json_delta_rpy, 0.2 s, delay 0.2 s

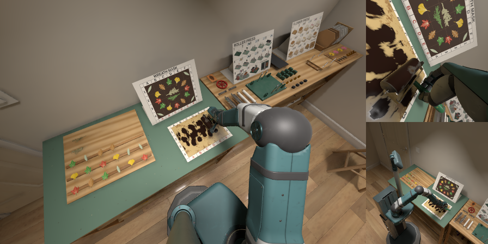R 399 509 63, 45 -2 -90, 4 100 0, 10, tips 14 33 124, 23 58 125, 6 59 125. Base. Head 58 60. Camera -25 230 788, 27 42 -87, 85 -53 0

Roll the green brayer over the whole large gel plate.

{"arm": {"position": {"x": 21.1, "y": -0.9, "z": 6.1}, "rotation": {"roll": 0.0, "pitch": -1.7, "yaw": 0.0}, "grip": 0.00}}
